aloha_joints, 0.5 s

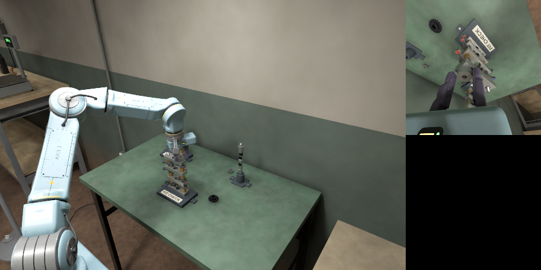R joints -49 50 -70 96 -105 -84 111, 580 70 201, 1 1 -100, -87 50 0, 33. Torso joints 492. Base. Camera -26 -592 767, 67 58 -47, 63 -77 -5
[-0.848, 0.874, -1.227, 1.672, -1.837, -1.471, 1.937, 0.46, 0.492, 0.000, 0.000, 0.000]

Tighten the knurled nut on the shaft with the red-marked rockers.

[-0.788, 0.809, -1.129, 1.678, -1.941, -1.396, 0.971, 0.46, 0.492, 0.000, 0.000, 0.000]
